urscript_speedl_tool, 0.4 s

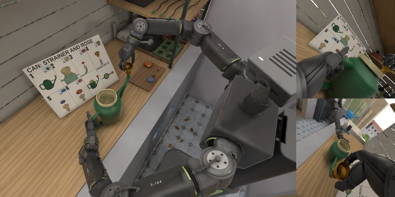R -53 602 645, 1 100 2, -63 2 -77, 58, tips 13 4 104, 20 75 105, 5 74 106, -9 34 56, -18 33 50. L -177 735 411, 55 -1 84, 84 1 -55, 0, tips 57 -79 67, 19 -36 49, 4 -35 44, -10 -35 44, -24 -39 54. Base. Camera 834, 7 81 59, 100 -9 0

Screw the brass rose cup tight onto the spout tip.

speedl(in_tool([0.000, 0.000, -0.001, -0.01, -0.01, -0.32]), a=5) # right
rq_move(77) # right
set_thumb([0.000, 0.005, 0.000]) # right
set_index([0.000, -0.004, 0.000]) # right
set_middle([0.000, -0.004, 0.000]) # right
set_ring([0.000, 0.000, 0.000]) # right
set_little([0.000, 0.000, 0.000]) # right
speedl(in_tool([0.000, 0.000, 0.000, 0.00, 0.00, 0.00]), a=5) # left
rq_move(255) # left
set_thumb([0.000, 0.000, 0.000]) # left
set_index([0.000, 0.000, 0.000]) # left
set_middle([0.000, 0.000, 0.000]) # left
set_ring([0.000, 0.000, 0.000]) # left
set_little([0.000, 0.000, 0.000]) # left
set_base([0.000, 0.000, 0.000])
